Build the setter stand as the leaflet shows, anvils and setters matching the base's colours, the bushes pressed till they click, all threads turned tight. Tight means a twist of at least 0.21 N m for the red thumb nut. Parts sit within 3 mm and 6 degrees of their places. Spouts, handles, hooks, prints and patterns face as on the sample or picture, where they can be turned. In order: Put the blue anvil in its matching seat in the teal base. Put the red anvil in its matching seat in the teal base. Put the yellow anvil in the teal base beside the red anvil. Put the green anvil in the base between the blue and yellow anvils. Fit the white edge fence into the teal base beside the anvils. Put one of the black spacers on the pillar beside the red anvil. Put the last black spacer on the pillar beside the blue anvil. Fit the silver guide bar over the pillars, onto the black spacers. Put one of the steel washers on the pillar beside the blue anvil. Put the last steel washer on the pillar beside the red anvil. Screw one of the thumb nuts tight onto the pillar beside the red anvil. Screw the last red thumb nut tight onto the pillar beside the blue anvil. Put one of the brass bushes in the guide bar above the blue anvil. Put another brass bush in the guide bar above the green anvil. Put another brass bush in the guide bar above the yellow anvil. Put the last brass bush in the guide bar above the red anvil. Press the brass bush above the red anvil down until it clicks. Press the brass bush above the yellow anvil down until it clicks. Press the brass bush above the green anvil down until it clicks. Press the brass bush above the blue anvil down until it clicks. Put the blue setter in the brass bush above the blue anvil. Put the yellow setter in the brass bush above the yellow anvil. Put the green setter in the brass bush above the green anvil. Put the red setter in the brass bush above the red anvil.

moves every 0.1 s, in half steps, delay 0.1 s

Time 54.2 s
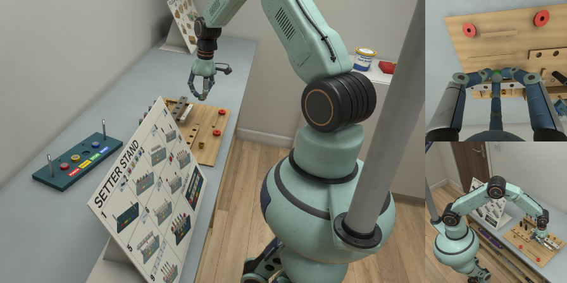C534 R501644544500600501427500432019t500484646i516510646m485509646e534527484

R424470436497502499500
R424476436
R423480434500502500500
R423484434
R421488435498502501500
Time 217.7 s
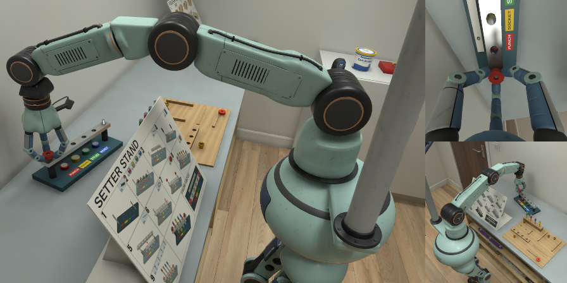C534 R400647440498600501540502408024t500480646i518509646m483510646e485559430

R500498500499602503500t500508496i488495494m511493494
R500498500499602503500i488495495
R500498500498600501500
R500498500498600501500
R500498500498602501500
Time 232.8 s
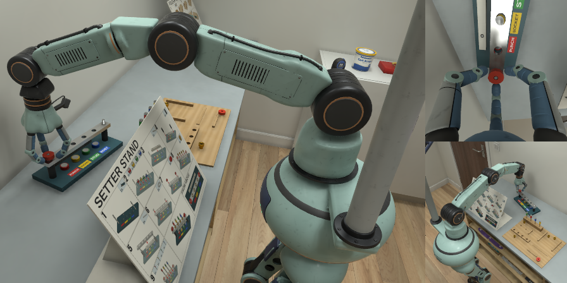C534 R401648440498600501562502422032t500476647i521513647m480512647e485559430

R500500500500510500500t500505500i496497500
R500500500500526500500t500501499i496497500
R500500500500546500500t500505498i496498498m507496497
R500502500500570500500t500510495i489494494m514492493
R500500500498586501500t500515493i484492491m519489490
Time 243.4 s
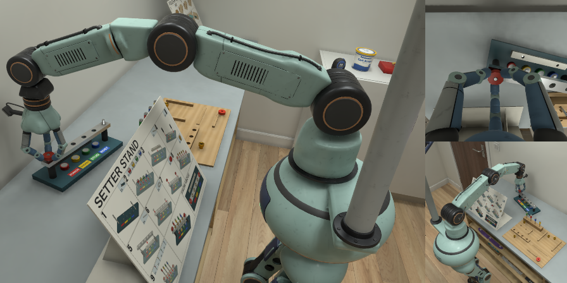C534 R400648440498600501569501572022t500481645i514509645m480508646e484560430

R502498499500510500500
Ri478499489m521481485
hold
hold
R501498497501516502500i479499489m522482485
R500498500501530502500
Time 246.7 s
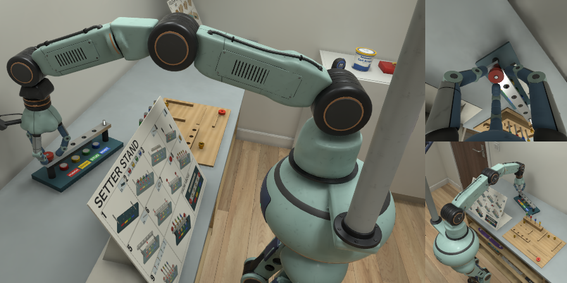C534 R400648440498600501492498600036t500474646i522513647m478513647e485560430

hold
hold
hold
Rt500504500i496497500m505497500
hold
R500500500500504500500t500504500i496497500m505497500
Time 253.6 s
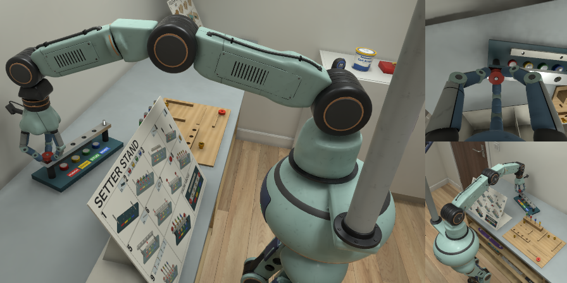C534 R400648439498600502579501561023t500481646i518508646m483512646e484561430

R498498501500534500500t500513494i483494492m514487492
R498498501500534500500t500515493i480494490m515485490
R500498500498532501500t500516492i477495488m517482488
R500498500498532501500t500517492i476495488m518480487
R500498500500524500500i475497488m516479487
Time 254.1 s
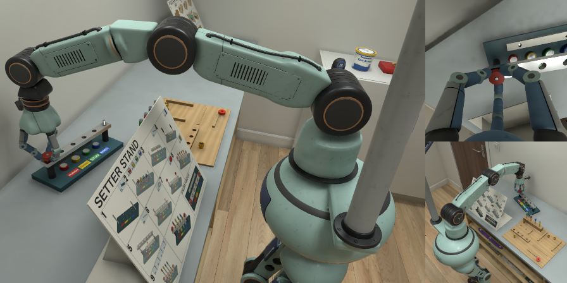C534 R400648439498600501594501534022t500482646i519505645m486515646e484561430

R500498500501516502500i474499488m515477487
R500498500500510500500i474500488m514475487
hold
Ri473502488m513473487
hold
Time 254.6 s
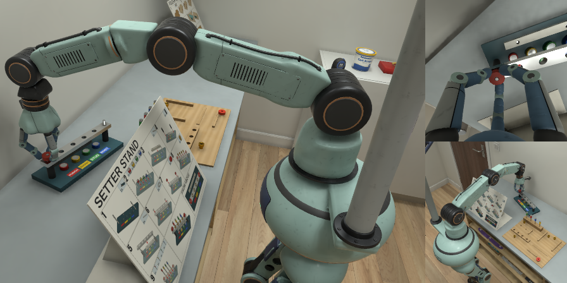C534 R400648440498600501597501525022t500483646i519504645m486516646e484562430

Rt501516491i472503487m512472486
Rt501516492i472504488m512471486
hold
Rt501516492i472505488m512471486
R502498499
R502496499t501516492
Rt501516492
Rt501517491
Rt501517491i472504487
Rt501517491
Rt501509496i485502495m510488494
Rt500499500i499500500m501500500
R502498499500502500500t500498500i502501500m498501500
R502498499500498500500t500496500i503503500m495501500
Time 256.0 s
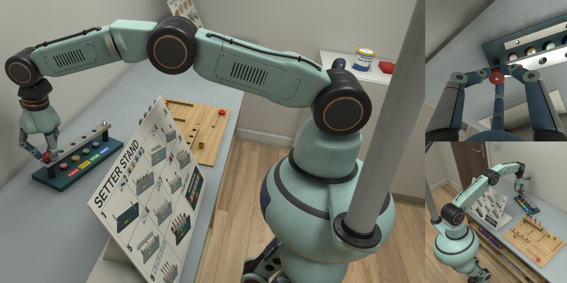C534 R400648440498600501597501525025t500481646i520504646m486517646e484561430

R502498499500484500500t500494500i503506500m493500500
R500500500502464499500t500494500i503507500m493498500
R500500500502444499500i501506500m496497500
R500500500500426500500m498497500
R500500500500416500500
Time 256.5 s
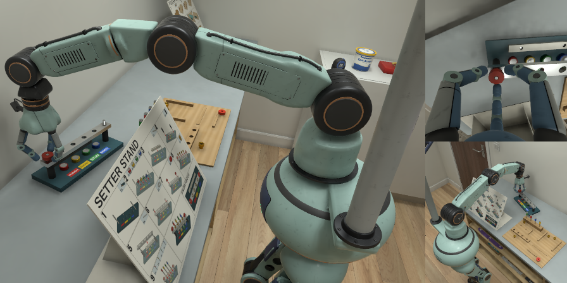C534 R400648439498600502583501555037t500474646i523512646m478515646e484561430

R500500500502412499500
R500500500501412497500m499500500
R500500500501412497500
R498500501500418500500
R500500500500426500500
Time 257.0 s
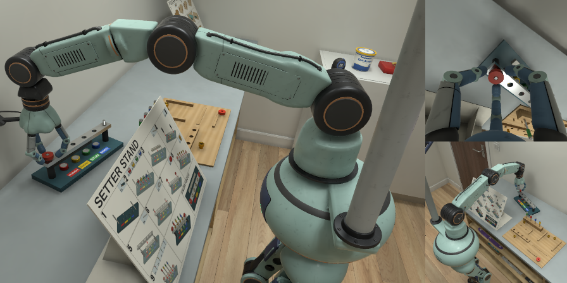C534 R400648439498600502515499599037t500473646i523513646m477514646e484561430

R500500500500448500500
R500500500500476500500
hold
hold
hold
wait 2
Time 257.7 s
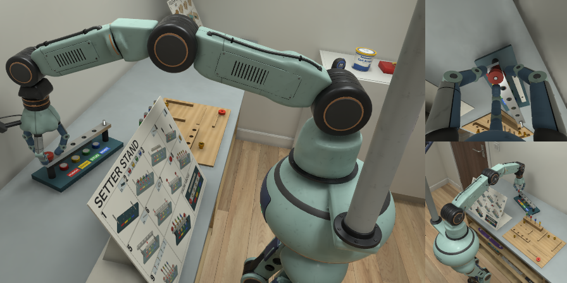C534 R400648439498600501484498599037t500473646i523513646m477514646e484560430

R500502500
hold
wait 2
R500488500
R501476502500498500500
R511470510500492500500
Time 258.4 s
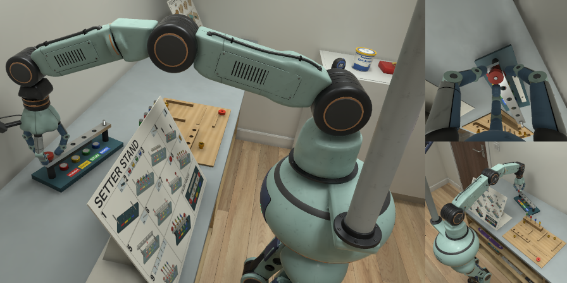C534 R400647439498600501484498599037t500473646i523513646m477514646e484560430

R526470523499486498500
R542474538499476498500
R554484550500468500500
R567488559500466500500
R572490564499466498500
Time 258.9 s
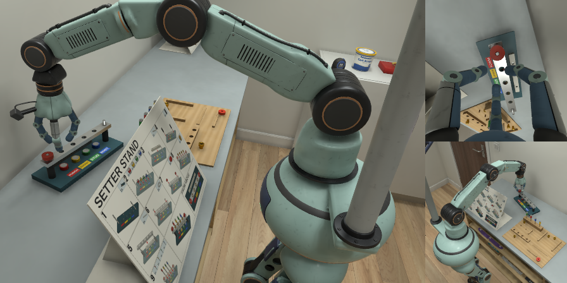C534 R408640447498600501466498594037t500473646i523513646m477514646e490545434

R572492566499464498500
R572494566499466498500
R575496567499466498500
R572498566500466500500
R572498564500466500500
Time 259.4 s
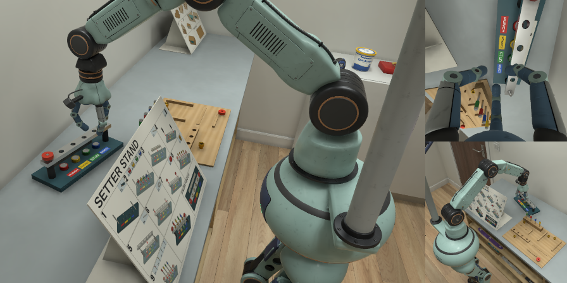C534 R429638466498600500437499578037t500473646i523513646m477514646e500530443

R572498566501464497500
R572498566501464497500
R573500567499466498500
R575500567499466498500
R572500566500466500500
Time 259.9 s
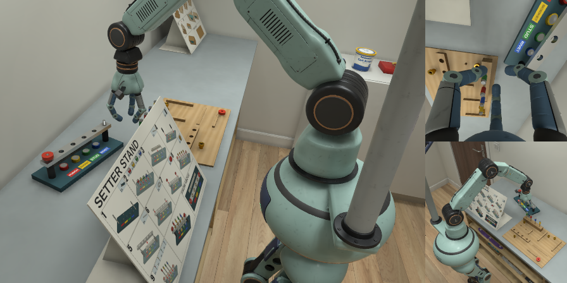C534 R447638482498600500417499556037t500473646i523513646m477514646e510522452

R572502566502464499500
R570502565502466499500
R572504566499466498500
R573504567499464498500
R572504566502464499500
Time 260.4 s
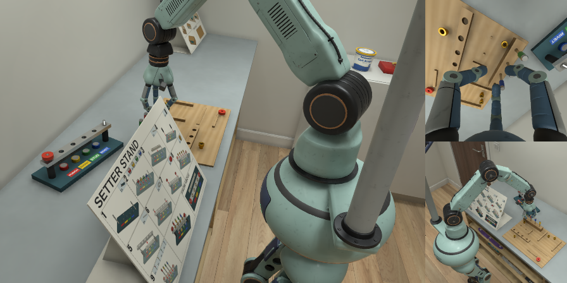C534 R469639503499600499403499523037t500473646i523513646m477514646e520518461

R572504566502466499500
R572506564500466500500
R572508566500466500500
R572508566502466499500
R572510566502466499500
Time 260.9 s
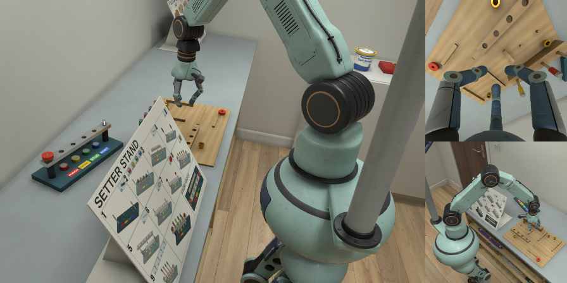C534 R489640521499600499401499489037t500473646i523513646m477514646e529518471

R570512565499466498500
R570514565499464498500
R570518565502464499500
R570520565503466501500
R568526561502466499500
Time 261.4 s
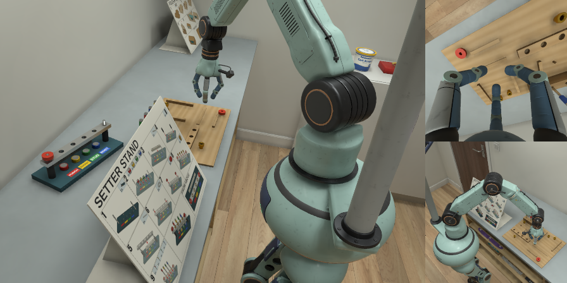C534 R509644540500600499410499457037t500473646i523513646m477514646e537522482

R561530555502466499500
R547536544500466500500
R536540534500466500500
R523540520502472499500
R511538510503480501500
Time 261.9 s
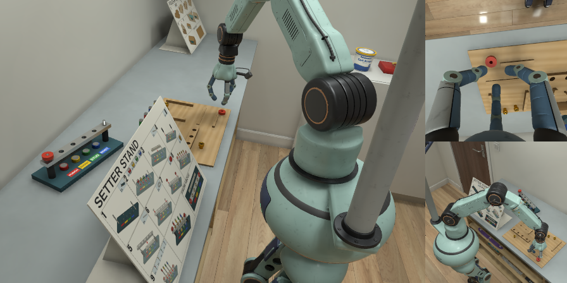C534 R524653553500600499428499430037t500473646i523513646m477514646e544531493

R504530505
R501522502
R500514500
R499510498
R499506498
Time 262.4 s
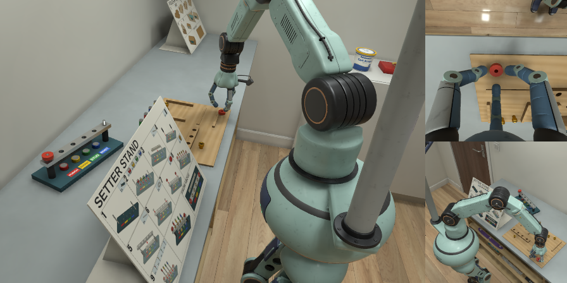C534 R526660555500600500435500424037t500473646i523513646m477514646e544536496

R500504500
hold
hold
hold
R498504501t500498500i501501500m499500500
R499510503502498499500
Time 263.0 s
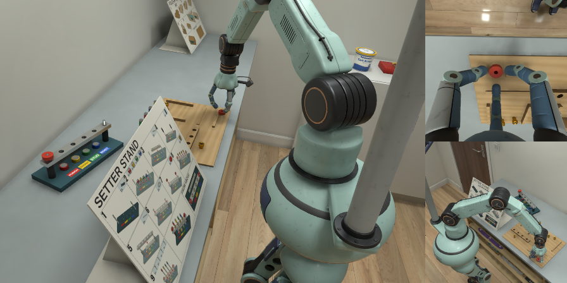C534 R526661555500600500435500424037t500473646i523513646m477514646e544537496

R499516503t500499500
R500518500
R500518500
R500514500
R500508500
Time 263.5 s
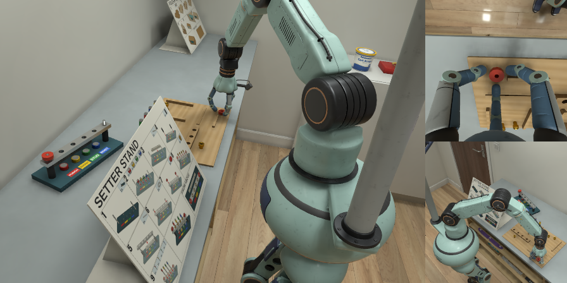C534 R526665555500600501435501424040t500472646i524514646m476514646e543539497

hold
hold
R500500500
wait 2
Rt500504500i497498500m504498500
hold
Rt500504500
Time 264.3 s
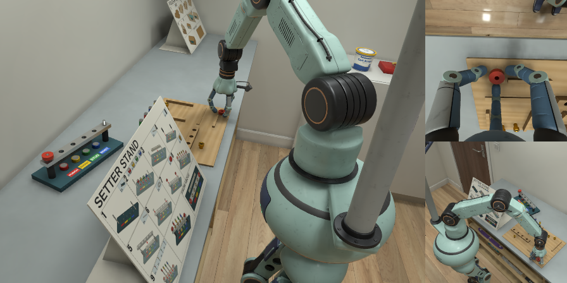C534 R526667555500600501435501424036t500474646i523513646m478513646e543540497

Rt500504500i497498500m504498500
Rt500504500i497498500m504498500
Rt500504500i497498500m504498500
Rt500504500i497498500m504498500
Rt500501499i499500499m502499499
Rt500505498i493497497m507496497
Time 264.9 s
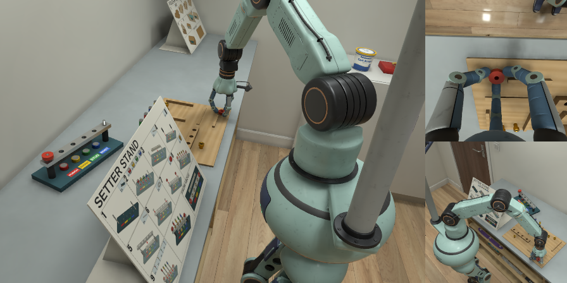C534 R526667555500600501435501424027t500479647i520511646m482511647e543540497

Rt500509496i488494495m512493494
R500494500500498500500t500510496i487493494m513492493
R499484498500490500500
R493472494500482500500
R482462489500476500500
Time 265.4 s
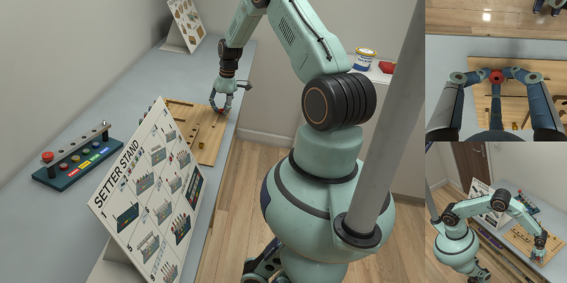C534 R526666555500600501437501423024t500481646i518510646m483510646e543539497

R467458480500470500500
R453458469498468501500
R439460460498470501500
R428462454499470498500
R422464450499470498500
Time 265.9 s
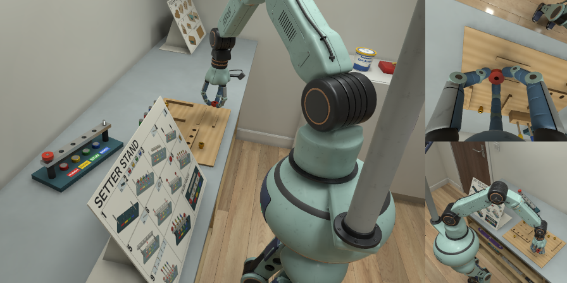C534 R517655550500600501458501409024t500481646i518510646m483510646e539530490

R418466448498470501500
R417470446498470501500
R417472446500470500500
R414472447500468500500
R413476446498468501500
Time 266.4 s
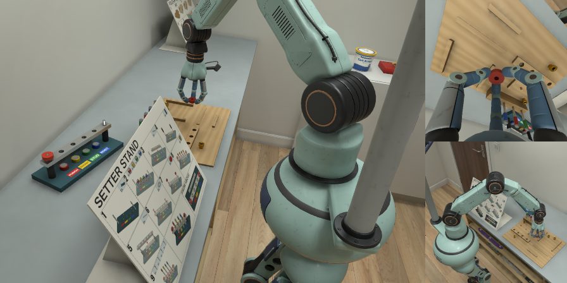C534 R492645534500600501489501401024t500481646i518510646m483510646e529525478

R416476447498470501500
R416476447498472501500
R416478447498470501500
R413480446500470500500
R413482446501470502500
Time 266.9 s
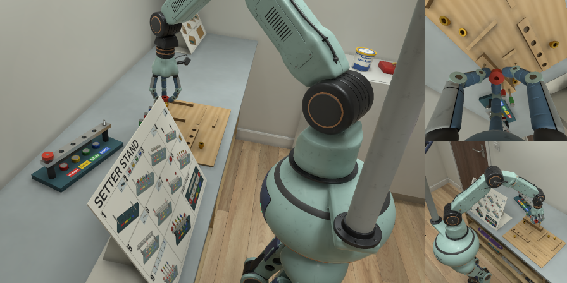C534 R468638518500600500519500402024t500481646i518510646m483510646e519524469

R413484446499468503500
R413486446498470501500
R412488444500470500500
R416492448500470500500
R422496450498470501500
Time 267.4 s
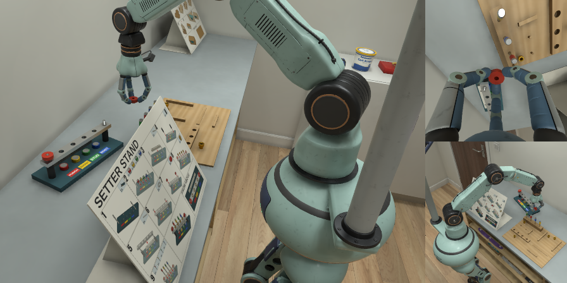C534 R444634503500600501547500412024t500481646i518510646m483510646e508530460

R431504457498470501500
R441512463498468501500
R456520472501472502500
R473526484501480502500
R487528491500488500500
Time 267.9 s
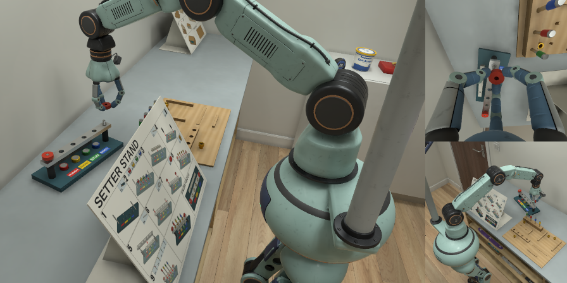C534 R427635492501600500568499427023t500481646i518510646m483510646e499540456

R497524497
R498518501
R501514502499500503500
R501508502
R500504500500500500500
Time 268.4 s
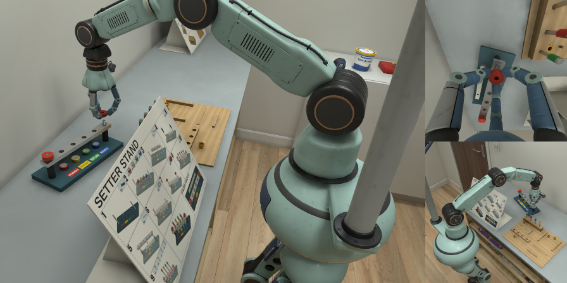C534 R424642490500600500574500433023t500481646i518510646m483510646e497545456

hold
hold
hold
hold
R502502499500498500500
R504506498501494502500
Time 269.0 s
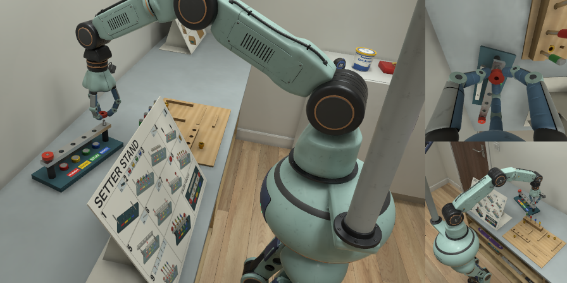C534 R425642490500600500574500433023t500481646i518510646m483510646e497545456

R504508498501492502500
R504508498501494502500
R502512499
R500512500i488495495m514493493
R500514500
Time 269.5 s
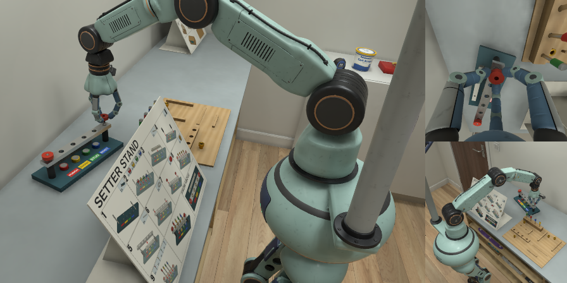C534 R425645490499600501577501436023t500481646i518510646m483510646e497544456

R500512500
hold
hold
hold
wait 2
R502498499500510500500
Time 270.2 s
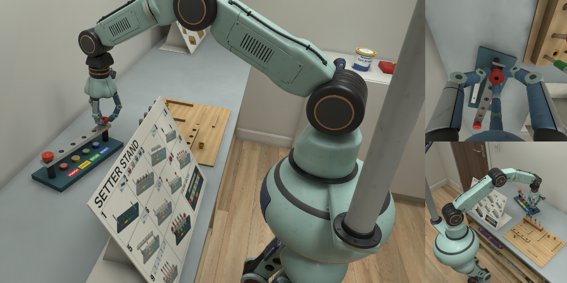C534 R425647490499600501577501436023t500481646i518510646m483510646e496545456

R502498499500526500500i489495495m513493493
R502500499500548500500
R502500499500570500500
R502498499500588500500
R502498499500598500500t500508496i489497496m512493494
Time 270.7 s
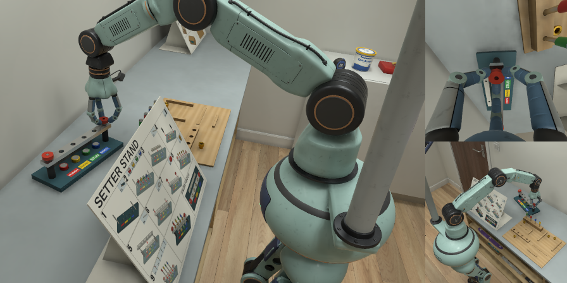C534 R425647490499600501542501409023t500481646i518509646m483510646e497545456

R502498499500604500500
R502498499500606500500
R502500499500604500500
R500500500500604500500
R500498500501606502500
